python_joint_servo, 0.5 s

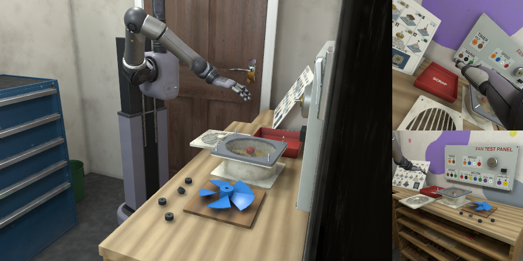R joints 149 24 37 127 44 31 -48, 487 22 177, 22 33 -92, 96 10 27, 19, tips 55 76 72, 26 103 96, 5 110 103, -17 106 95. Torso joints 696. Base. Camera 1207 -969 463, -65 69 -33, 73 69 0
arm.servo_j([2.593, 0.413, 0.644, 2.217, 0.767, 0.549, -0.843])
arm.gripper.move(0.019)
arm.move_thumb(0.055, 0.076, 0.072)
arm.move_index(0.026, 0.103, 0.096)
arm.move_middle(0.005, 0.110, 0.103)
arm.move_ring(-0.017, 0.106, 0.095)
torso.move(0.696)
base.move(0.000, 0.000, 0.000)

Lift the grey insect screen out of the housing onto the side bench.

arm.servo_j([2.335, 0.622, 0.726, 2.283, 0.411, 1.261, -0.257])
arm.gripper.move(0.029)
arm.move_thumb(0.058, 0.074, 0.073)
arm.move_index(0.027, 0.111, 0.090)
arm.move_middle(0.005, 0.119, 0.096)
arm.move_ring(-0.018, 0.112, 0.091)
